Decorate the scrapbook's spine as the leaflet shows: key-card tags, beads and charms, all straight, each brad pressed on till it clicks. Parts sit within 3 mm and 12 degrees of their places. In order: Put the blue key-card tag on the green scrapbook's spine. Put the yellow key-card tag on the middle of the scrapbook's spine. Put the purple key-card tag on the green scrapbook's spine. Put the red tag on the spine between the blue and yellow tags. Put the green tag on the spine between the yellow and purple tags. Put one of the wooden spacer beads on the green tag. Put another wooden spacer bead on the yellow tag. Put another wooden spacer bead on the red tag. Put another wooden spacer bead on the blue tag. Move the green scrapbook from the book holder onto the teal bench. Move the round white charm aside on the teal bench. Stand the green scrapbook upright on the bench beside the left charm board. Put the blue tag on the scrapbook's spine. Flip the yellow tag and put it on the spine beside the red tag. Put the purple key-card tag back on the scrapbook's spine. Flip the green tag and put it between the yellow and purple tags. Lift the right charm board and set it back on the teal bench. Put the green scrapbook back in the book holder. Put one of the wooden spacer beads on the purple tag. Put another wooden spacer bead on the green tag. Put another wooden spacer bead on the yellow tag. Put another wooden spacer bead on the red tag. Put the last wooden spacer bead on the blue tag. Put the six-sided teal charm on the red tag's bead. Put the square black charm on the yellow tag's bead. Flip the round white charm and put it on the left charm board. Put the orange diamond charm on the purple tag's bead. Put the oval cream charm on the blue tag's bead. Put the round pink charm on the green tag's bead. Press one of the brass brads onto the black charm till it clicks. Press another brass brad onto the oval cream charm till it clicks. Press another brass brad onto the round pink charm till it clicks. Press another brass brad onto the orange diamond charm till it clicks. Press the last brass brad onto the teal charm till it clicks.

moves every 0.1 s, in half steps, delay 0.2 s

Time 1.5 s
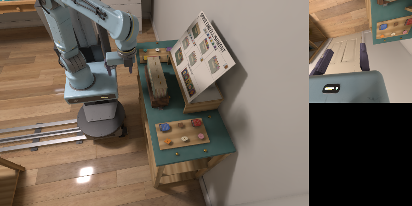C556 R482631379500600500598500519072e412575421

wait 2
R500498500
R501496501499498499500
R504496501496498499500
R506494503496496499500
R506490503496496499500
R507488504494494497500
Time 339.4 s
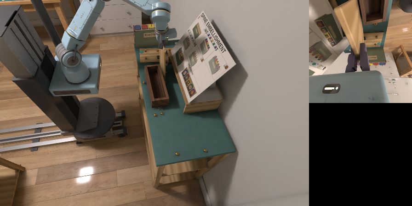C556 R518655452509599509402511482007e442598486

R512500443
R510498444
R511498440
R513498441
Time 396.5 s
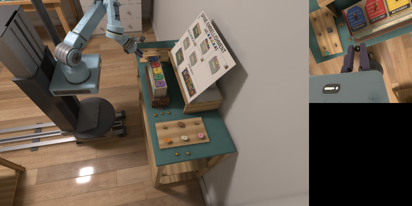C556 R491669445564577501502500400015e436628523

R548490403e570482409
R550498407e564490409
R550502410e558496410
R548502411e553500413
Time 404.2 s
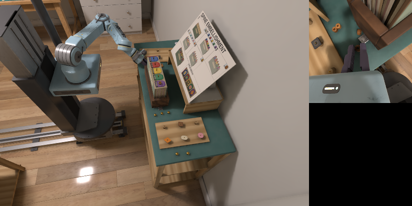C556 R500707466576561475469500405014e415679546

R468410479500492500500e508420491
R471408476500492500500e509414487
R475412469500492500500e519410474
R482414457500490500500e531406466
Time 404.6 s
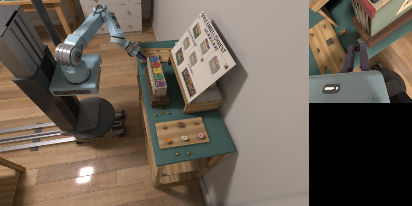C556 R493688462577560479473500404014e416662545

R497428441500490500500e553410451
R514440429500490500500e572416436
R529458418500490500500
R539476413500490500500
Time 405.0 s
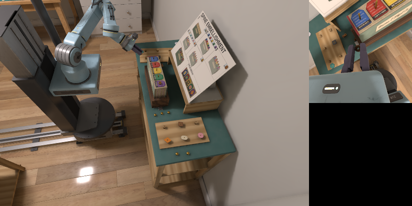C556 R489670452578560485481500402014e423643538

R544490413500492500500
R548496411500492500500e585466407
R547502419500492500500e577480410
R545504424500494500500e564484415
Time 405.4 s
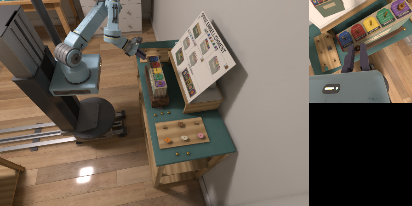C556 R497664434579561490487500401014e442628519

R537504436500496497500e549490428
R529506448499496499500e538496443
R518510465500498500500e527502462
R510510480
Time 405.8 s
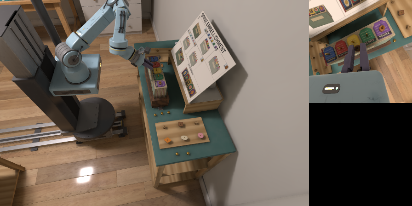C556 R507665417580560494492500400014e456624501

R507508490
hold
hold
hold
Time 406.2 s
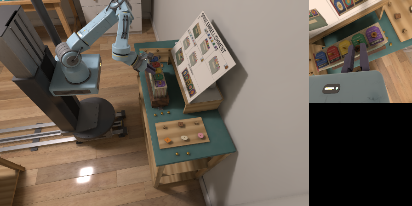C556 R510666412580560495493500400014e461625495

R516500501
R531500501
R530504500
R518510501
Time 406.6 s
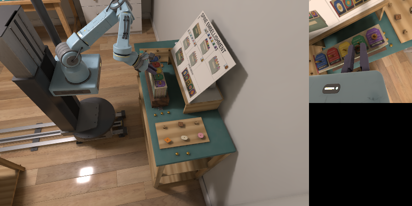C556 R512666412580560495493500400014e461625495

R510512501
R503512500
R500514500
R500518500
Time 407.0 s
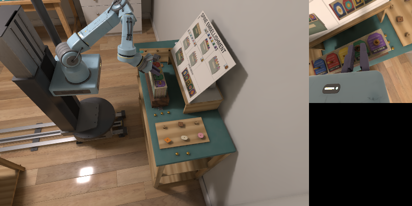C556 R516669412580560495493500400014e462627495

R500520500
R500520500
R500512500
R500504500
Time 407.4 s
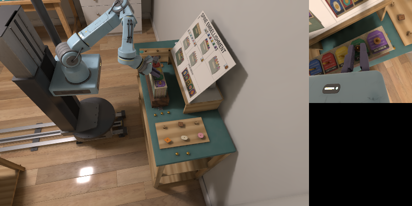C556 R516672412580560495493500400014e463629494

hold
hold
R500500500500500500510
R500500500500500500507
hold
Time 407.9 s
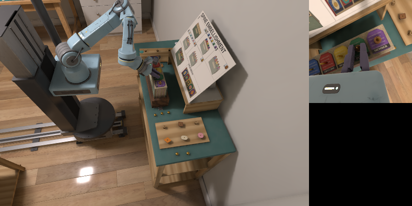C556 R516673412580560495493500400014e464630494

hold
R500490500
R500474497e497492497
R498464509501504501500
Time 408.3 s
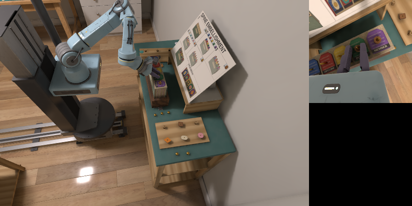C556 R516673412580560495493500400021e464630494

R496464534502508504500
R494470565502514504500
R494484587502518507500e444528597
R492496598503522508505e435544603
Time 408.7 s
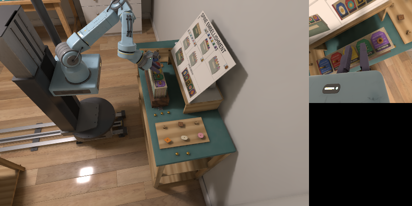C556 R515666417578562492489501401021e460628498

R490500602505526510500e427548601
R492502601505528510500e426546587
R492506601505528510500e424546580
R495514601506530511500e429548568
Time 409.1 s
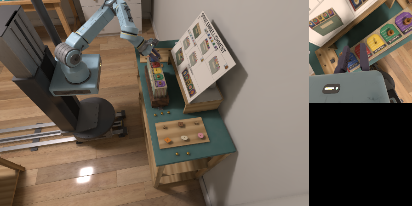C556 R513665438572567481472503404026e446635520

R496526596506530511500e437550557
R501542591505530513500e448550545
R506558579506530511500e465552533
R513574560505528510500e483556522
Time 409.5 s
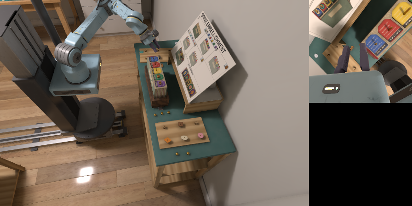C556 R512669459560574469451503413026e431646535

R516590545505528510500e499560513
R518598530505526510500e512560505
R518594519506520508500e517552499
R518584513505516507500
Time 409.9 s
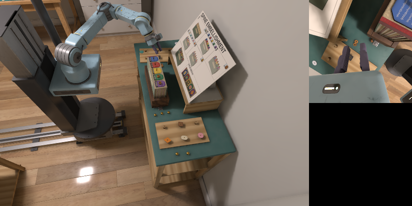C556 R515686472546579460433501426026e427658540

R516572509502512504500
R513554509500508503500
R507536507
R506520503
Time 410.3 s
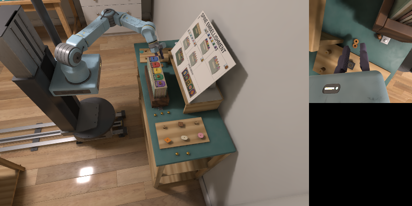C556 R519704475538582457425499434026e430668540

hold
R500502500
hold
hold
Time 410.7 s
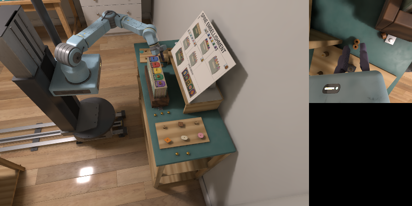C556 R520708475537582456425499434026e431671539

R507512493
R513526485e519520491
R513530485e517522491
R508528491e511516494
